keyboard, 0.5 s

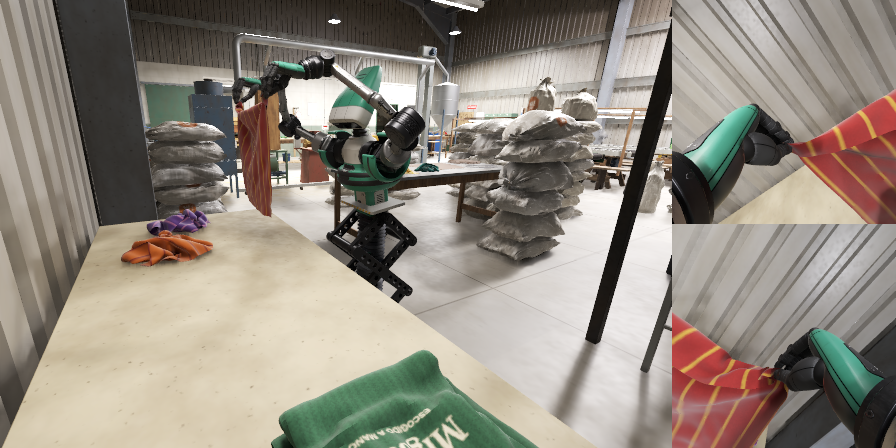R -395 -84 1418, -47 81 -35, -65 -58 -48, 0, tips 16 39 125, 21 52 126, 4 48 126, -13 47 121, -28 49 109. L -220 -85 1099, -53 82 -21, 76 57 30, 0, tips 14 -44 124, 22 -52 126, 4 -43 124, -13 -47 122, -28 -49 109. Base. Camera 1268, 0 29 96, 100 -1 0

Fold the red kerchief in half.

R> w1 B 9 65 0.0
